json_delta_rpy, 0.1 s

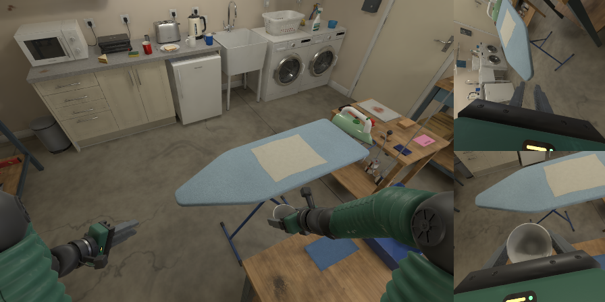R 492 -197 157, 50 24 -83, 42 -91 0, 86. L 443 314 175, 68 -40 -62, -53 31 -79, 24. Base. Head 0 45. Camera 115 1 867, 70 0 -71, 0 -100 0

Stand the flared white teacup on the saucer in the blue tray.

{"right": {"position": {"x": -2.1, "y": -15.4, "z": -2.1}, "rotation": {"roll": 0.0, "pitch": 0.0, "yaw": -2.2}, "grip": 0.69}}
